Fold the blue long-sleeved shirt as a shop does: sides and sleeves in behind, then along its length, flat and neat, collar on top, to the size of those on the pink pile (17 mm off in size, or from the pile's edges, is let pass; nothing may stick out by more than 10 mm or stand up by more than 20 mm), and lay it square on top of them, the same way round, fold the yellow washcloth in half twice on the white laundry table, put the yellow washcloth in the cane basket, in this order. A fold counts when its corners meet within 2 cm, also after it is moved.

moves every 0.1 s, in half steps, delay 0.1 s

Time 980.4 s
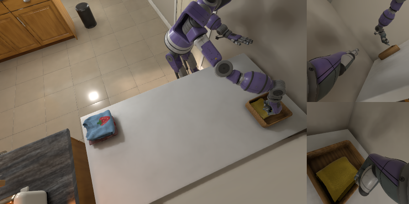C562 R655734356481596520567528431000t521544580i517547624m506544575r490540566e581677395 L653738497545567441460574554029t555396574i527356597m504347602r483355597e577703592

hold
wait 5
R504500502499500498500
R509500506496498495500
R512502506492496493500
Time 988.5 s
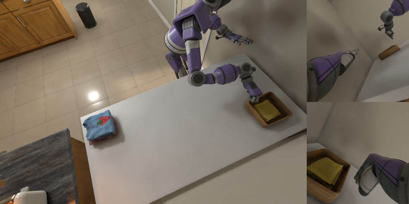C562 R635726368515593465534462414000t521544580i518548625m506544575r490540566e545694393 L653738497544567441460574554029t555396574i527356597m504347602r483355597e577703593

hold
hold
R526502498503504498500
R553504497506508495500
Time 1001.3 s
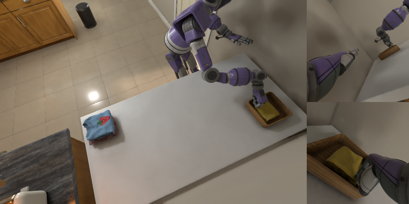C562 R651746370493599488537491408000t521544580i517550625m506544575r490540566e569698402 L653738497545567441460574554029t555396574i527356597m504347602r483355597e577703592

R502478496499500498500
R501470482497490492500
R499462466496480485500i500499500
R498458458497476482500
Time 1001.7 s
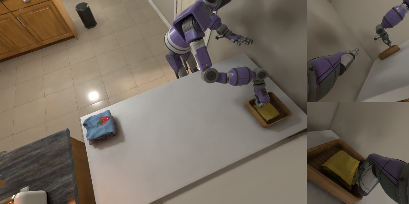C562 R651739366500599486543487411000t521544580i517548625m506544575r490540566e564696398 L653738497544567441460574553029t555396574i527356597m504347602r483355597e577703593

R498460458496478485500
R501474474497486490500
hold
hold
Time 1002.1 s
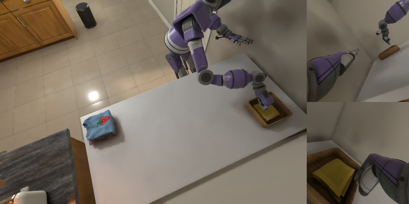C562 R652733360510598485552482416000t521544580i517547624m506544575r490540566e559693395 L653738497544567441460574554029t555396574i527356597m504347602r483355597e577703593

R500500500i500501500
R496498501
R476486508495506496500i500501500
R452474516488512494500e456500491
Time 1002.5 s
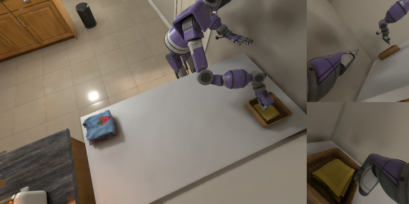C562 R648731361511598482549479415000t521544580i518546624m506544575r490540566e556694394 L653738497544567441460574554029t555396574i527356597m504347602r483355597e577703593

R439464522484514492500i500502501e446498488
R433460524482516493500i500502501
R435462524484516492500
R446468518487514492500
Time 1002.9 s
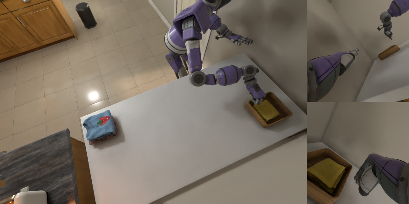C562 R634722366514594468537465414000t521544580i518548624m506544575r490540566e544694392 L653738497544567441460574553029t555396574i527356597m504347602r483355597e577703592

R466480511492510496500
hold
hold
hold
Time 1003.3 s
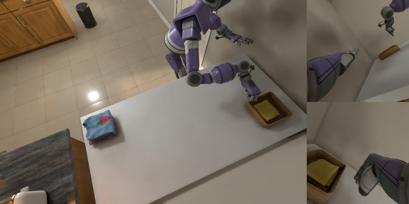C562 R632721367514593466534463414000t521544580i518548625m506544575r490540566e541694392 L653738497544567441460574554029t555396574i527356597m504347602r483355597e577703593

hold
hold
R522506499506492505500
R545512493513486508500
R558520491517482509500
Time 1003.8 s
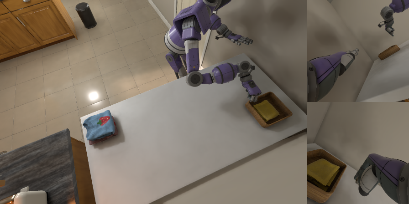C562 R636722366513595471540468414000t521544580i518548625m506544575r490540566e545694392 L653738497545567441460574554029t555396574i527356597m504347602r483355597e577703592

R563528490518480511500
R567536489521478511500e557490502
R569540488521478511500e561488504
R566544488518480511500e563490510
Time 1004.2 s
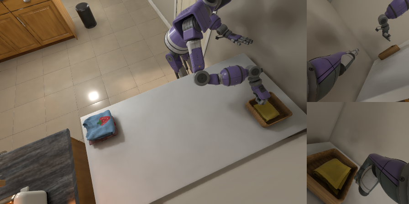C562 R649729365508599485553483417000t521544580i518548625m506544575r490540566e558692393 L653738497545567441460574554029t555396574i527356597m504347602r483355597e577703592

R562550488516480511500
R556552488514482509500
R544550489512486509500
R526538495506492505500
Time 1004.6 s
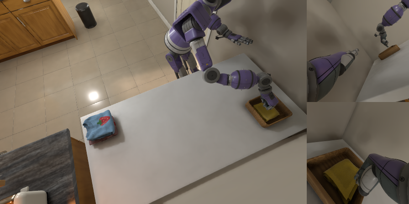C562 R661740362501600498565498424000t521544580i518548625m506544575r490540566e572690398 L653738497545567441460574554029t555396574i527356597m504347602r483355597e577703592

R509522498
R499518498
R497518500
R500518500
